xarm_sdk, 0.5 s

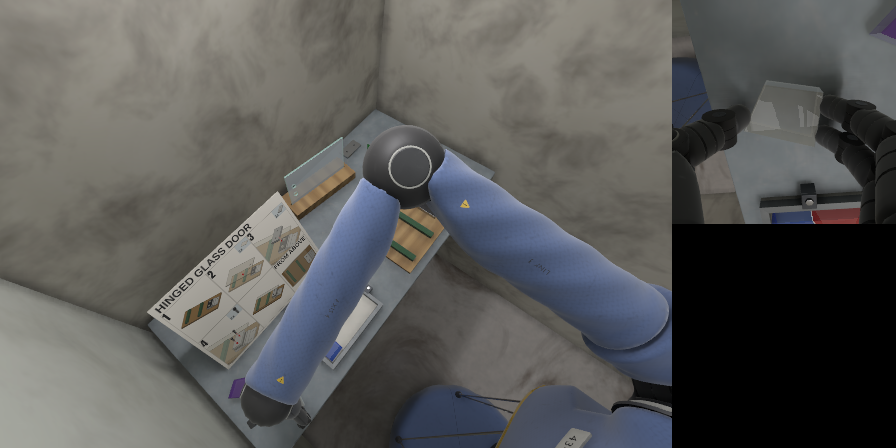R 598 220 29, -1 1 -100, 99 -16 -1, 60, tips 0 -42 177, 15 41 178, -15 41 178. Base. Camera 465 131 990, 34 -35 -88, -77 -64 -4
arm.set_servo_cartesian([598.4, 220.2, 29.2, -179.4, -0.5, 80.6])
arm.set_gripper_position(337)
arm.move_thumb(0.0, -42.0, 176.5)
arm.move_index(15.2, 40.8, 178.1)
arm.move_middle(-15.2, 40.8, 178.0)
base.move(0.0, 0.0, 0.0)

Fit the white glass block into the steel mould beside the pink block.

arm.set_servo_cartesian([599.3, 214.2, 54.4, -179.3, -0.5, 79.1])
arm.set_gripper_position(246)
arm.move_thumb(0.0, -22.4, 172.4)
arm.move_index(15.2, 25.5, 175.0)
arm.move_middle(-15.2, 26.3, 175.2)
base.move(0.1, 0.0, 0.0)
